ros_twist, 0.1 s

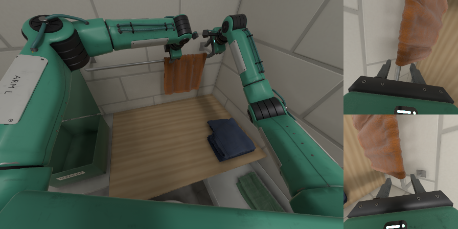R 885 -153 1313, 69 25 -68, 64 24 73, 55. L 805 62 1310, 69 26 -68, -64 -23 -73, 55. Base. Camera 138 5 1553, 68 5 -73, 7 -100 0

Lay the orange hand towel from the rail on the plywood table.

right_twist: {linear: {x: 0.012, y: 0.007, z: -0.016}, angular: {x: 0.00, y: 0.00, z: 0.00}}
right_gripper: {position: 0.055}
left_twist: {linear: {x: 0.013, y: 0.003, z: -0.015}, angular: {x: 0.00, y: 0.00, z: 0.00}}
left_gripper: {position: 0.055}
cmd_vel: {linear: {x: 0.000, y: 0.000}, angular: {z: 0.00}}
